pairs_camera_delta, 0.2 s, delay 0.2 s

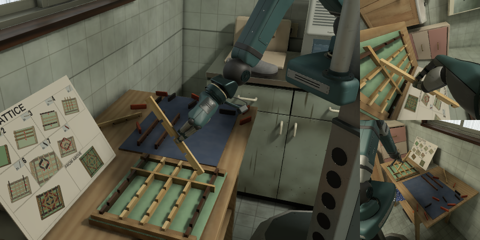R 2 49 1012, -60 64 48, -35 33 -88, 0, tips 16 38 124, 16 56 125, 6 42 63. Base. Camera 662, 1 -89 -45

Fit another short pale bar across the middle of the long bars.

position x=+0 y=+1 z=-2 rotation rx=+0.1 ry=+0.0 rz=+0.1 thumb thumb_x=+1 thumb_y=+10 thumb_z=-4 index index_x=+2 index_y=-9 index_z=-4 middle middle_x=+0 middle_y=+0 middle_z=-1 | base forward=-27 left=-1 turn_left=+3.9
